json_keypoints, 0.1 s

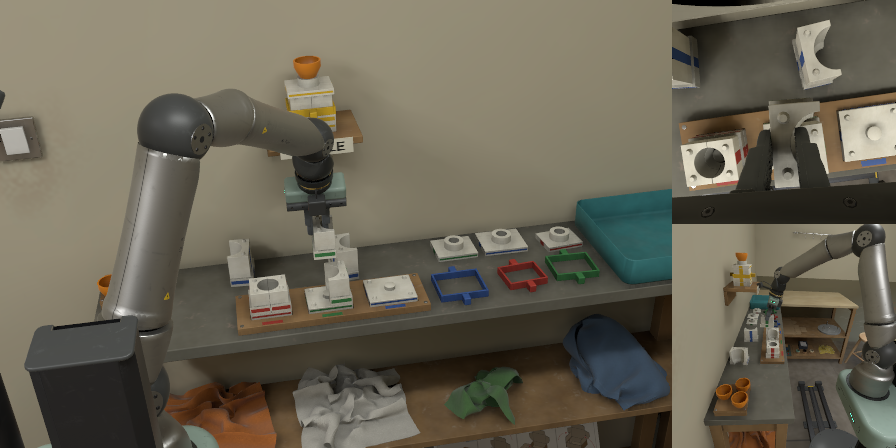R 463 -324 169, 31 -2 -95, -5 -100 1, 18. Base. Camera -901 -216 936, 87 -9 -49, -14 -99 -6
{"arm": {"points": [425.9, -322.1, 283.3, 463.7, -305.4, 169.0, 461.9, -343.6, 169.2]}, "base": [0.0, 0.0, 0.000]}

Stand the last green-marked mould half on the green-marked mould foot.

{"arm": {"points": [409.6, -294.1, 260.5, 446.1, -279.5, 146.2, 445.9, -308.6, 146.1]}}
